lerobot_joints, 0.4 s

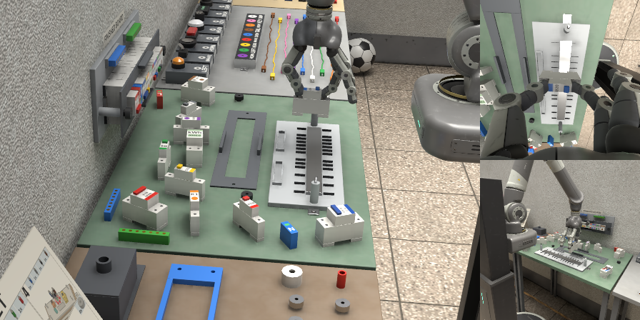R joints 7 13 -27 133 -2 42 129, 378 -203 156, 0 -1 -100, -100 0 0, 37, tips 0 -31 175, 30 95 176, 0 29 178, -30 95 176. Torso joints 821. Camera 417 1530 837, 7 -89 -45, -100 -9 4
{"j1.pos": 7.2, "j2.pos": 12.6, "j3.pos": -26.7, "j4.pos": 133.0, "j5.pos": -1.7, "j6.pos": 41.7, "j7.pos": 128.7, "grip.pos": 24, "thumb_x.pos": 0.0, "thumb_y.pos": -31.2, "thumb_z.pos": 175.1, "index_x.pos": 30.3, "index_y.pos": 95.2, "index_z.pos": 175.6, "middle_x.pos": 0.0, "middle_y.pos": 28.7, "middle_z.pos": 177.5, "ring_x.pos": -30.3, "ring_y.pos": 95.1, "ring_z.pos": 176.0, "t1.pos": 821.4}

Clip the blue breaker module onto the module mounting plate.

{"j1.pos": 7.0, "j2.pos": 17.1, "j3.pos": -23.3, "j4.pos": 138.8, "j5.pos": 6.7, "j6.pos": 30.8, "j7.pos": 129.4, "grip.pos": 14, "thumb_x.pos": 0.0, "thumb_y.pos": 0.3, "thumb_z.pos": 162.2, "index_x.pos": 30.3, "index_y.pos": 96.1, "index_z.pos": 175.7, "middle_x.pos": 0.0, "middle_y.pos": -19.2, "middle_z.pos": 152.6, "ring_x.pos": -30.3, "ring_y.pos": 95.6, "ring_z.pos": 175.8, "t1.pos": 821.5}
